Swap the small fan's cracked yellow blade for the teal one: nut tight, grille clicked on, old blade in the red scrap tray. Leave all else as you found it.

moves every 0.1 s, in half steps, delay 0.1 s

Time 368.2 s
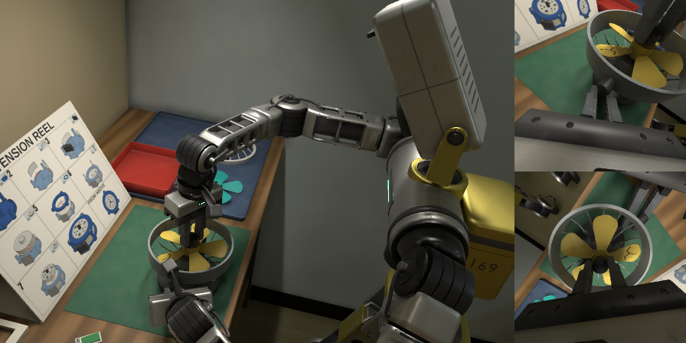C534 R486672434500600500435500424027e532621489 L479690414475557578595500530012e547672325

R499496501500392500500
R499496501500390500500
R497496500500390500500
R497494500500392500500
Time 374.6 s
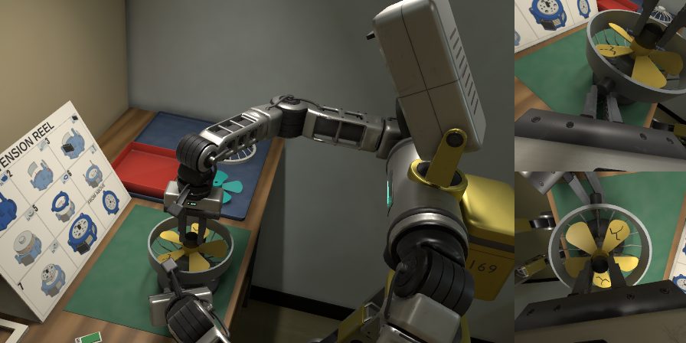C534 R486672434500600500400500497026e532621490 L479690414475557578595500530012e546672325

R499500501500392500500
R499500501500392500500
R499498501501390499500
R499498501500390500500
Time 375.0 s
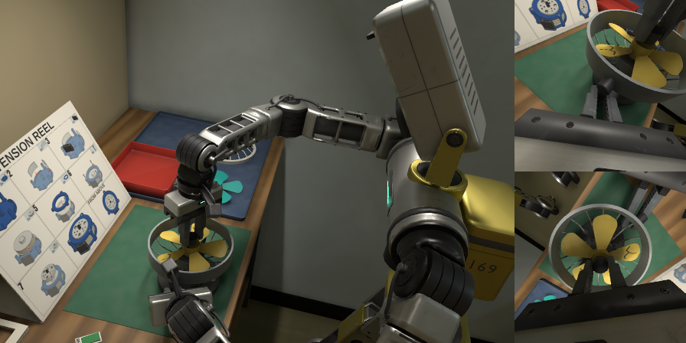C534 R486672434500600500435500424026e532621490 L479690414475557578595500530012e546672325

R499498501500392500500
R499496501500392500500
R499496501500392500500
R499496501500392500500
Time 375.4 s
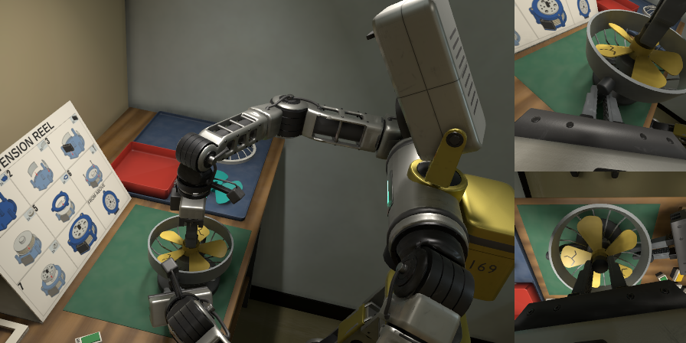C534 R486672434500600500512500401026e532621490 L479690414475557578595500530012e546672325

R499494501500398500500
R499494501500436500500
hold
hold
